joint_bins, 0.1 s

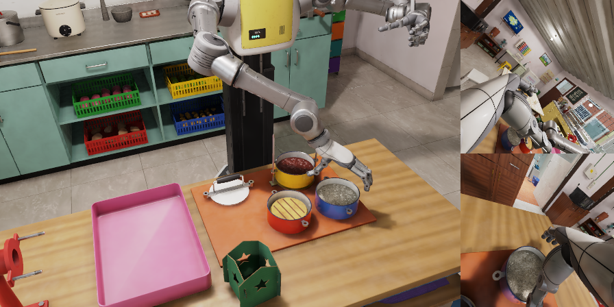R joints 82 35 -96 75 86 -29 12, 778 -44 107, -1 0 -100, 66 75 0, 104, tips 6 -33 119, 25 135 119, 6 135 120, -11 136 116. L joints 10 73 -4 133 75 -15 92, 566 248 449, 13 -99 -4, -99 -13 -6, 104, tips 9 10 133, 25 -112 135, 7 -113 135, -11 -113 131. Torso joints 766. Base. Camera 1574 -606 888, -78 23 -58, 32 95 -5

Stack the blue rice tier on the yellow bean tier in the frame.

125 126 127 125 123 131 129 255 128 128 128 128 128 128 128 128 128 128 128 128 128 128 128 128 128 128 128 255 128 128 128 128 128 128 128 128 128 128 128 128 128 128 128 128
